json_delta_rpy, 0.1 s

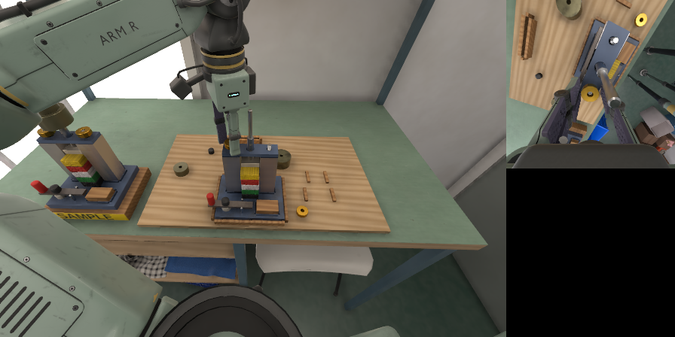R 566 -82 181, 1 0 -100, -100 -7 -1, 33. Base. Head -17 47. Camera 232 -24 454, 65 -20 -73, -30 -95 0

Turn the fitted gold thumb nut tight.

{"arm": {"rotation": {"roll": -0.1, "pitch": 0.1, "yaw": 11.2}}}
